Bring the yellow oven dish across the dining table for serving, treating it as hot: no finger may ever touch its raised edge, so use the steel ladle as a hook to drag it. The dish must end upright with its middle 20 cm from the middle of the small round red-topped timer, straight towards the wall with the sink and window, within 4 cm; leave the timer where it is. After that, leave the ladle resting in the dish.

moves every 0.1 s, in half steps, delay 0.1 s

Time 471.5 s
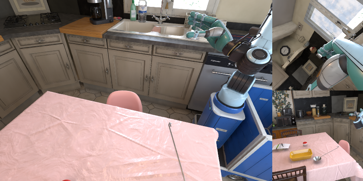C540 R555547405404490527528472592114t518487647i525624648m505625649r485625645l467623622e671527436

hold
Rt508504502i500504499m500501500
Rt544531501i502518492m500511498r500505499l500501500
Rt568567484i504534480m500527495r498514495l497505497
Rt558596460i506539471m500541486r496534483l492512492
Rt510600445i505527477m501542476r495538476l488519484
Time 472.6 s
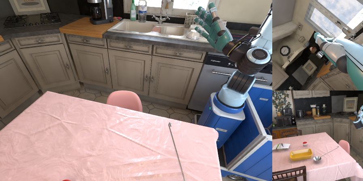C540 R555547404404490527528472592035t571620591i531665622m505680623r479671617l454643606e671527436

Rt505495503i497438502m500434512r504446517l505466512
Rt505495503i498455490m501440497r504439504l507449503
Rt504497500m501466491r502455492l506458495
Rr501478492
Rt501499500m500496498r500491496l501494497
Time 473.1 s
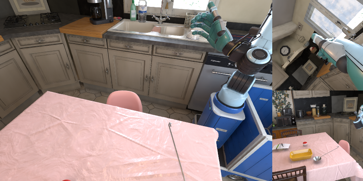C540 R555547404404490527528472592000t576615594i527596625m506602634r484598628l462587613e671527436

Rr500497499l501496497
R500500494503498497500
R500502483510492492500
R498504468516486485500
R498506458520482481500
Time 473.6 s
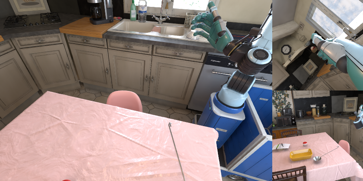C540 R555547403403492525526468591000t577614594i527595624m506600632r484593626l463582609e672527436

R499506449523478478500
R499506444526476474500
R498504442528476474500
R498506441530474473500
R495506439530474473500
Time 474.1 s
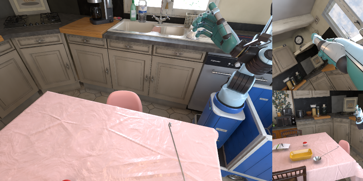C540 R554549391401506510505450586000t577614594i527595624m506600632r484593626l463582609e674526440

R495506439530474473500
R495506439529474471500
R497506439527474472500
R497506439527474472500
R494508438528472474500
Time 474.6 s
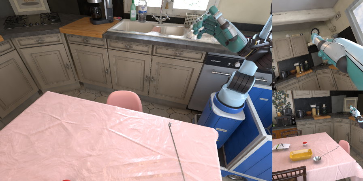C540 R553551378404526495479435573000t577614594i527595624m506600632r484593626l463582609e677526444

R495514439528474474500
R493522440528474474500
R495530439526476474500
R493538440526476474500
R493546440524476475500
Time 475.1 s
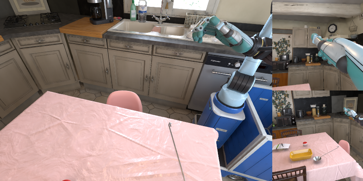C540 R552556365412546486455428553000t577614594i527595624m506600632r484593626l463582609e678525445

R494552442524476475500
R494560442524476475500
R494568442523478478500
R492578443523478478500
R493584445522480478500
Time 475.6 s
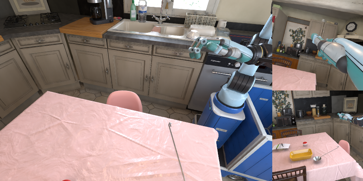C540 R551569352424563483436430531000t577614594i527595624m506600632r484593626l463582609e676524442

R493592445522480478500
R493600445522480478500
R494606447520480479500
R494614447520482479500
R494618448519482482500
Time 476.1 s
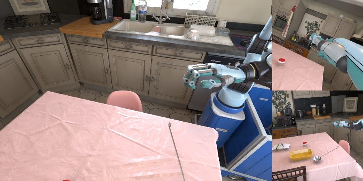C540 R550590341437576484422438511000t577614594i527595624m506600632r484593626l463582609e670525433

R494622447519482482500
R494622448519482482500
R494622448519484482500
R493616451519484482500
R494610453517486483500
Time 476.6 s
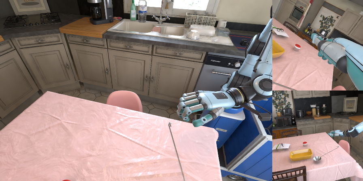C540 R549615330449585489415448493000t577614594i527595624m506600632r484593626l463582609e660527420

R495600457515486483500
R496590463512488487500
R498566473509490490500
R498540486
R500514494
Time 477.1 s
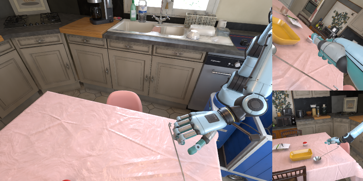C540 R549635322459591494411459481000t577614594i527595624m506600632r484593626l463582609e651531408

hold
hold
R498502501
R490524506
R479552513
R471580518
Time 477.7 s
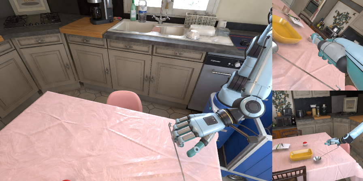C540 R548638322460591494411459480000t577614594i527595624m506600632r484593626l463582609e650532406

R465594520
R466594518
R467590513
R478578509
R486566508
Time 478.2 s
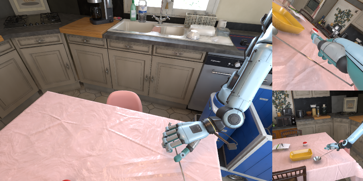C540 R541656326460591494411460480000t577614594i527595624m506600632r484593626l463582609e641539400

R503552507
R516540507
R519524505
hold
hold
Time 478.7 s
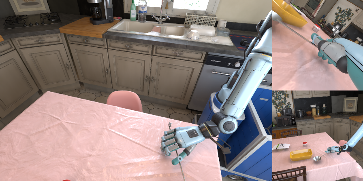C540 R542665327460591494411459480000t577614594i527595624m506600632r484593626l463582609e637543396

hold
R500500500
hold
Ri500489495m500487494r501488494l501491494
Ri499484492m500483491r501484491l501488492
Ri499485491m500484490r501485490l501488491
Ri500488490m500486489r500487489l501490491
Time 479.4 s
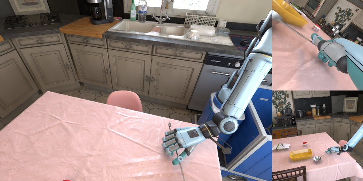C540 R542666327460591494411459480000t577614594i527582618m506586625r485580618l463571602e637543395

Ri500490489m500488488r500489488l501491490
Ri500491488m500489487r500490487l501493490
Ri500492488m500491487r501492487l501495489
Ri500493488m500492486r501493487l501495489
Ri500493487m500492486r500493486l500495489
